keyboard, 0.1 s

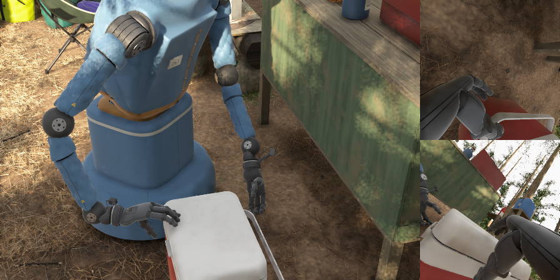R -162 1133 1290, 73 68 -6, 67 -73 -7, 94, tips 16 -9 123, 28 100 125, 6 103 125, -18 102 122. L 143 1229 1513, -17 12 -98, -26 -96 -7, 65, tips 17 -6 123, 27 -87 125, 6 -88 125, -16 -88 121. Camera 1458, -1 54 84, 100 2 0

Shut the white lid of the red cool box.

R> a14 r12 s3 z2 index 0 3 -1 L> a2 r1 s11 x1
